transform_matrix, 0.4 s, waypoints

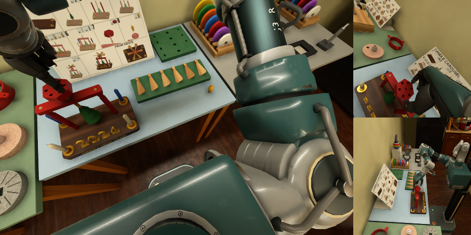R 421 158 1067, -1 2 -100, 89 46 0, 32, tips 15 14 124, 15 78 125, 6 44 74, -10 40 66, -21 39 60. Base. Camera 109 -25 1326, 38 -17 -91, -40 -92 0
matrix: -0.462 0.887 -0.013 0.421 0.886 0.462 0.025 0.158 0.028 0.000 -1.000 1.067; gripper: 0.032; thumb: 0.015 0.014 0.124; index: 0.015 0.078 0.125; middle: 0.006 0.044 0.074; ring: -0.010 0.040 0.066; little: -0.021 0.039 0.060
base: 0.000 0.000 0.000

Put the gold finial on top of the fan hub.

matrix: -0.017 1.000 0.001 0.413 1.000 0.017 0.012 0.065 0.012 0.001 -1.000 1.072; gripper: 0.021; thumb: 0.015 0.022 0.124; index: 0.015 0.070 0.125; little: -0.022 0.039 0.060
base: 0.000 -0.001 0.001
